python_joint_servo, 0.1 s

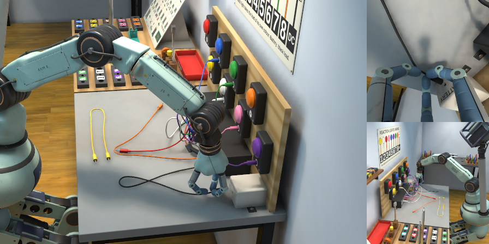R joints 33 43 66 13 54 -39, 547 -337 30, 13 0 -99, 99 1 13, 10, tips 0 -23 133, 8 0 135, -8 1 135. Torso joints 105. Base. Camera 202 -1495 988, 18 84 -52, 98 -19 4
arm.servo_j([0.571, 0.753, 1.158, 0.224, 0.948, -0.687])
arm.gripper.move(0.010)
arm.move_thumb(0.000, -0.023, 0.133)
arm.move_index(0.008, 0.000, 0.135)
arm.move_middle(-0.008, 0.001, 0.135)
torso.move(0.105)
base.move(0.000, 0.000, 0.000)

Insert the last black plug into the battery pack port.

arm.servo_j([0.573, 0.761, 1.148, 0.225, 0.951, -0.688])
arm.gripper.move(0.000)
arm.move_index(-0.003, -0.001, 0.128)
arm.move_middle(0.004, -0.001, 0.128)
